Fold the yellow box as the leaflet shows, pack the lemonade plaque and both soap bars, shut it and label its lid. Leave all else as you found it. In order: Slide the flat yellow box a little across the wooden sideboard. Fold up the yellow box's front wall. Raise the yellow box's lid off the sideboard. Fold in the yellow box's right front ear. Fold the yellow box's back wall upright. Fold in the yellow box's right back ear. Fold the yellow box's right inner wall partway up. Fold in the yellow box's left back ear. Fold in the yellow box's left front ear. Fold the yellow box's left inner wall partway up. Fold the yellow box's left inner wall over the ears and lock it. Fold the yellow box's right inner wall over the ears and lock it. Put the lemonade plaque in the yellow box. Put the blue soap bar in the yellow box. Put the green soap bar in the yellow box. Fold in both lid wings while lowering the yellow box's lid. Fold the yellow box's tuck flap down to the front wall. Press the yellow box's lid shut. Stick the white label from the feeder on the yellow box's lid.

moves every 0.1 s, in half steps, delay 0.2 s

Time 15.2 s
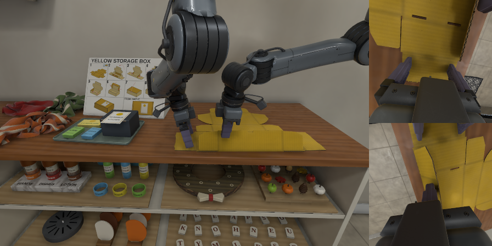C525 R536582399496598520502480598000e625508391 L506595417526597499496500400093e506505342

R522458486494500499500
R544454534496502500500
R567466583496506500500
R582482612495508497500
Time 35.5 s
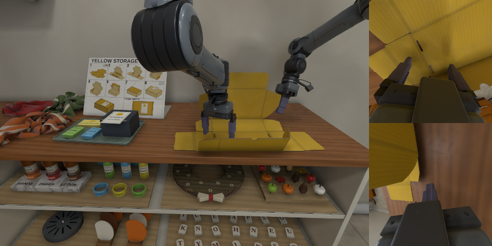C525 R605586460468588465497536593000e643478432 L535589414507600503586495449094e494503337

R423516499488508506500e368512497 L532506493502456505500e517510519
R423514494490506506500e409512486 L535508492500456504500
R429514486493504506500e445512485 L533514491500460504500
R450512485496502503500 L525522494501470503500
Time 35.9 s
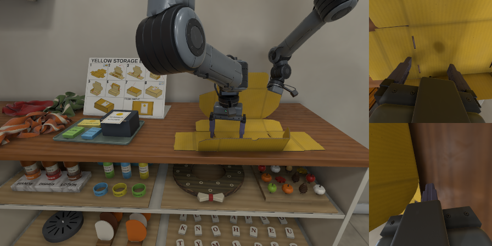C525 R588589459461582457502547588000e616480433 L542591412503600505598498481094e498505341

R475508492497502501500 L512534497
L503534499
L500520500500500500500
hold
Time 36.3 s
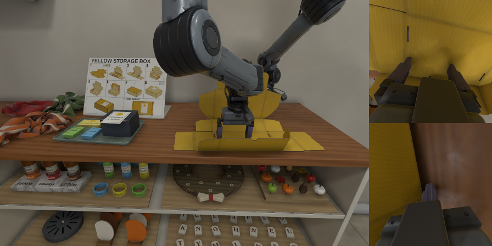C525 R579591457459579455502550586000e611481432 L546595411500600505600500498094e504505342

hold
hold
hold
hold
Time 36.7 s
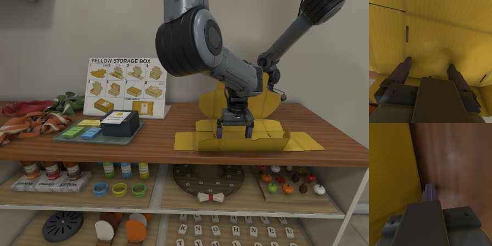C525 R579591457459579455502550587000e611481431 L546595411500600504600500498094e504506342

hold
R503500484e526496506
R503500470e555494511
R503492475
R498480486500498500500
R495474487
